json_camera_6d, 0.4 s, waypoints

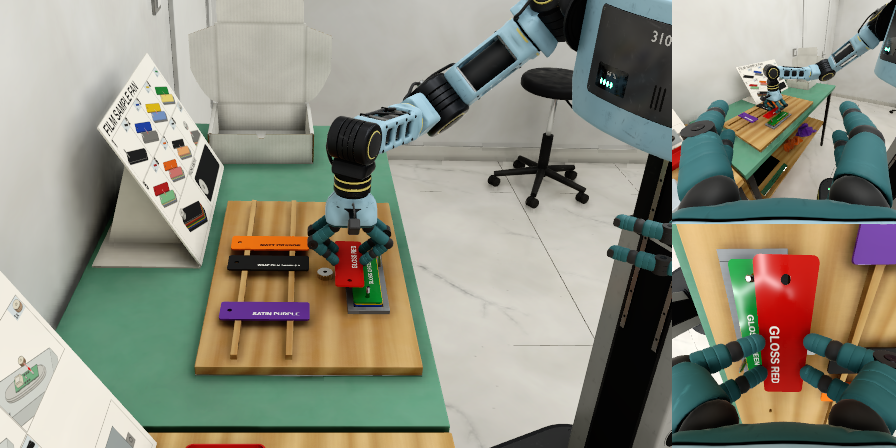R 21 65 1253, -3 88 48, -100 -1 -5, 32, tips 19 -24 109, 19 25 110, -19 24 110, -19 -25 110. L 366 2 858, -63 -33 70, 77 -22 60, 112, tips 19 66 131, 19 -66 131, -19 -66 131, -19 66 131. Base. Camera 719, 3 -87 -48
{"right": {"position": [0.021, 0.065, 1.253], "rotation": [0.037, 0.481, -0.876, -0.999, -0.012, -0.050], "gripper": 0.032, "thumb": [0.019, -0.024, 0.109], "index": [0.019, 0.025, 0.110], "middle": [-0.019, 0.024, 0.110], "ring": [-0.019, -0.025, 0.110]}, "left": {"position": [0.366, 0.002, 0.858], "rotation": [0.046, -0.918, -0.394, 0.773, -0.217, 0.596], "gripper": 0.112, "thumb": [0.019, 0.066, 0.131], "index": [0.019, -0.066, 0.131], "middle": [-0.019, -0.066, 0.131], "ring": [-0.019, 0.066, 0.131]}, "base": [0.000, 0.000, 0.000]}

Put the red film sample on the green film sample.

{"right": {"position": [0.048, 0.069, 1.256], "rotation": [0.046, 0.483, -0.875, -0.998, -0.008, -0.057], "gripper": 0.018, "thumb": [0.019, -0.009, 0.101], "index": [0.019, 0.005, 0.097], "middle": [-0.019, 0.004, 0.096], "ring": [-0.019, -0.005, 0.097]}, "left": {"position": [0.366, 0.001, 0.859], "rotation": [0.047, -0.918, -0.394, 0.773, -0.217, 0.596], "gripper": 0.112, "thumb": [0.019, 0.066, 0.131], "index": [0.019, -0.066, 0.131], "middle": [-0.019, -0.066, 0.131], "ring": [-0.019, 0.066, 0.131]}, "base": [0.000, 0.000, 0.000]}
